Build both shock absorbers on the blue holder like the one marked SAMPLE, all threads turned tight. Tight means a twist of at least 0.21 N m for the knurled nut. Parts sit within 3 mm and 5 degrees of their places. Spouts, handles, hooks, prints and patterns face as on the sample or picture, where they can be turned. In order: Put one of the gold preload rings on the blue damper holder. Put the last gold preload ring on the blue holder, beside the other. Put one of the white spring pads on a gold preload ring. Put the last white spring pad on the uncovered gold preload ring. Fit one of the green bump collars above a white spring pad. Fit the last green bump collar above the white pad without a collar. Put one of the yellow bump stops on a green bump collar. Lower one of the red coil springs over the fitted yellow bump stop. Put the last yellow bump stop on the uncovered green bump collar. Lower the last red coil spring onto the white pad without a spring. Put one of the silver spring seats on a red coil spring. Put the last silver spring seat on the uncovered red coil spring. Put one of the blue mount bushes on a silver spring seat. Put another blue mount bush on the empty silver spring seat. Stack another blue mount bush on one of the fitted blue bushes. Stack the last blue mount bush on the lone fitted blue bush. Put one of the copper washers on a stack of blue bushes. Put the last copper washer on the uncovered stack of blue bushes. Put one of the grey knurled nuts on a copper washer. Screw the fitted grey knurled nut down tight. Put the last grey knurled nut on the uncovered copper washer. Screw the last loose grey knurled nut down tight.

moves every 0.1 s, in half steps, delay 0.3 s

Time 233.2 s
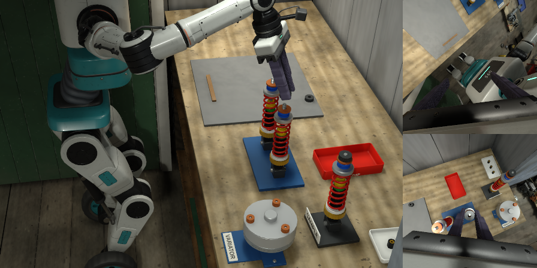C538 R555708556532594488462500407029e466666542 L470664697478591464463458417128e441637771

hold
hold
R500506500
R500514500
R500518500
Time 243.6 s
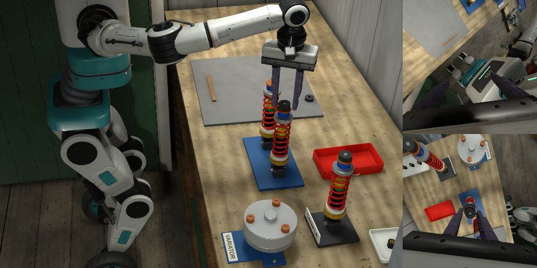C538 R553716556500600500402500522042e480667553 L470664697478591464463458417128e441637771

R500498500500392500500
R500500500500392500500e500498502
R500502498500394500500
R500500500500414500500
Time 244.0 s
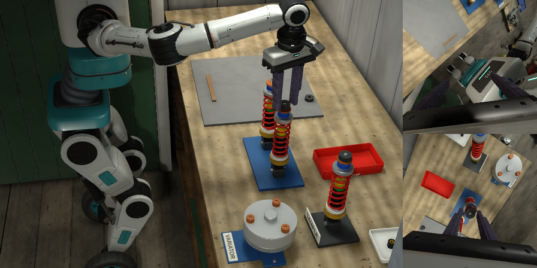C538 R553716557500600500412500452042e481668552 L470664697478591464463458417128e441637771

R500498500500438500500
R500500500500466500500
R500500500
hold
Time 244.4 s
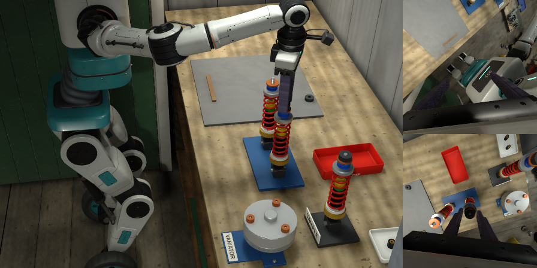C538 R553716556500600500473500404042e481668553 L470664697478591464463458417128e441637771

R500500500500500500460
R500500500500500500460
R500500500500500500460
R500500500500500500470
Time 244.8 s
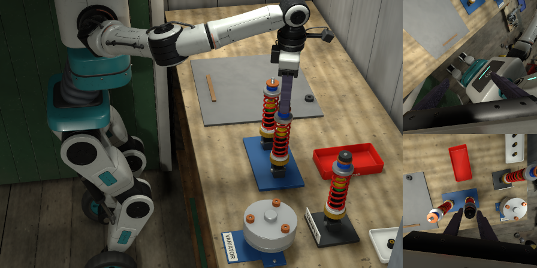C538 R553716556500600501482501402042e481668553 L470664697478591464463458417128e441637771

R500500500500504500500
R500500500500524500500
R500500500500548500500
R500500500500574500500
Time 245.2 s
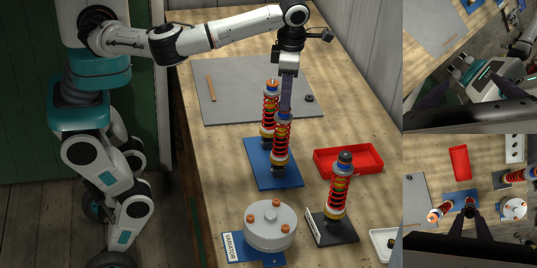C538 R553715556500600501482501402029e481668553 L470664697478591464463458417128e441637771

R500500502500596500500
R500500502500608500500e498492500
R500500502500610500500
R500500502500608500500
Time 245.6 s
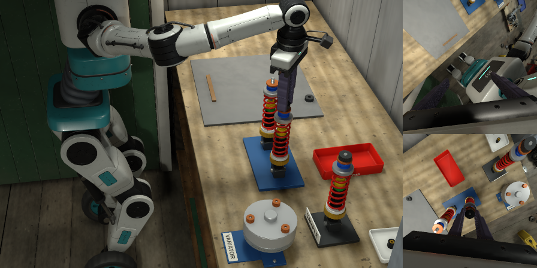C538 R553716556500600500443500418029e481668553 L470664697478591464463458417128e441637771

R500500502502608500500
R500500502502610500500
R502500502502610500500e502490504
R502500502500608500500
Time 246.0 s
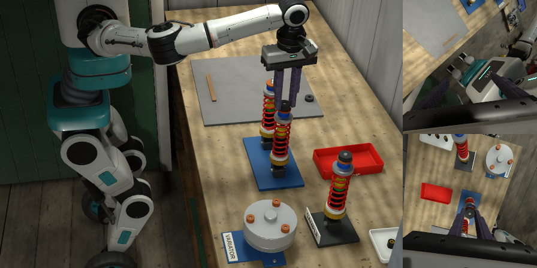C538 R553716556500600500401500485029e480667552 L470664697478591464463458417128e441637771

R502500502500608500500
R502500502500610500500
R502500502500610500500
R504500502500608500500
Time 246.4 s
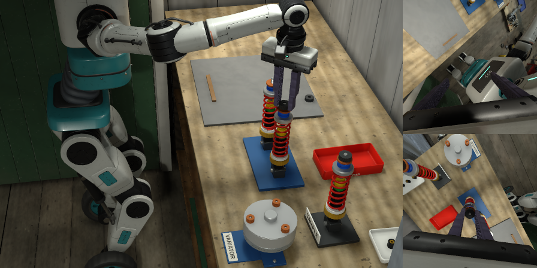C538 R553716556500600500422500562029e480666553 L470664697478591464463458417128e441637771

R504500502500608500500
R504500500500610498500
R504500500500610498500e496492500
R504500500500610498500
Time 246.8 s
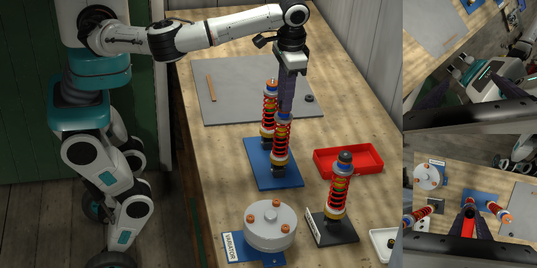C538 R553716556499600500491500600028e480666553 L470664697478591464463458417128e441637771

R504500500500610498500
R504500500500610498500
R502500500500608500500
R502500498500608500500e496494502
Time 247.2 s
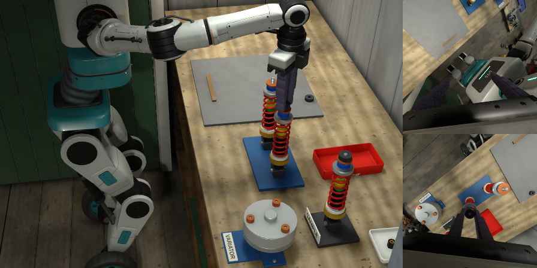C538 R553716557500600500567500574028e480665553 L470664697478591464463458417128e441637771

R502500498500610500500
R502500498500610500500
R502500498500610500500
R502500498500610500500
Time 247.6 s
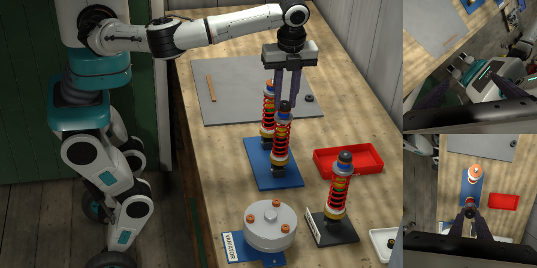C538 R553716557500600500599500513028e480664553 L470664697478591464463458417128e441637771

R500500500500606500500e496490502
R500500500500586500500
R500500500500562500500
R500500500500534500500
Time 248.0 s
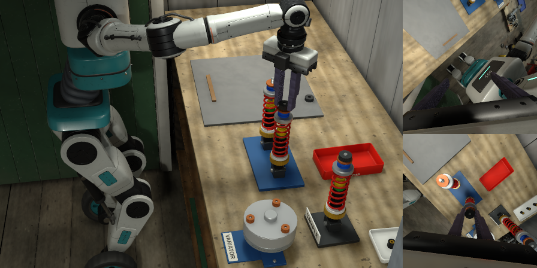C538 R553716557500600500577500436028e480664554 L470664697478591464463458417128e441637771

hold
hold
R500500500500500500514
hold
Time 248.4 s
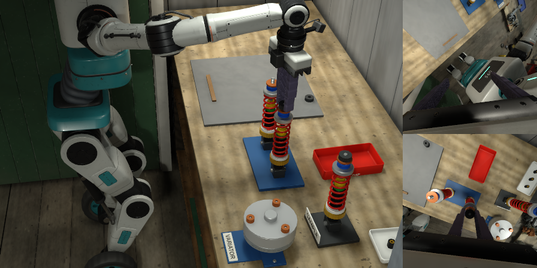C538 R553716557500600500538500407028e479662554 L470664697478591464463458417128e441637771

hold
hold
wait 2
R500500500500496500500
R500500500500478500500
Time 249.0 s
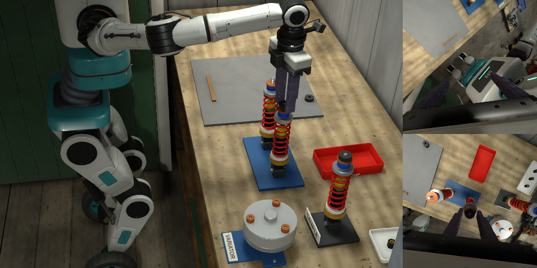C538 R553716557500600500538500407042e479662554 L470664697478591464463458417128e441637771

R500500500500454500500
R500500500500424500500
R500500500500402500500
R500502498500394500500
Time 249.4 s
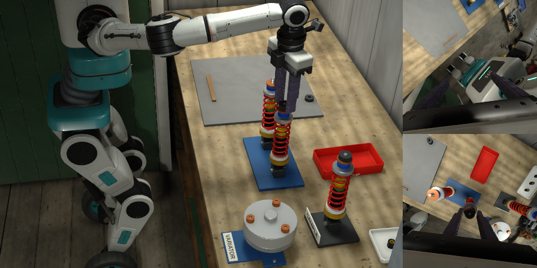C538 R553716557500600500548500412042e479662554 L470664697478591464463458417128e441637771

R500502500500392500500
R500500500498390500500e496498500
R500500500498390498500
R500498500500392498500
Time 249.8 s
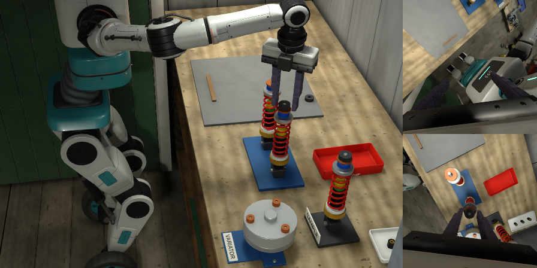C538 R553716556500600501594500466042e480664554 L470664697478591464463458417128e441637771

R500500498500392500500
R500500500500392500500
R500500502500390500500
R500500500500390500500
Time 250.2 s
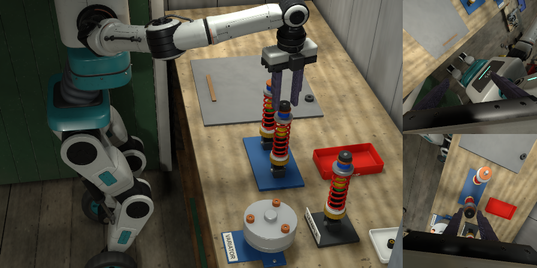C538 R553716556501600500589499545042e479664553 L470664697478591464463458417128e441637771

R500500500500392500500e500496502
R500500500500392500500
R500500500500390500500
R500500500500390500500
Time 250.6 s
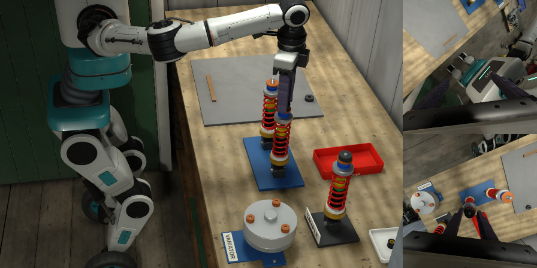C538 R553716557500600500528500596042e480666553 L470664697478591464463458417128e441637771

R500500500500392500500
R500500500500392498500
R500500500500392498500
R500500500500390500500
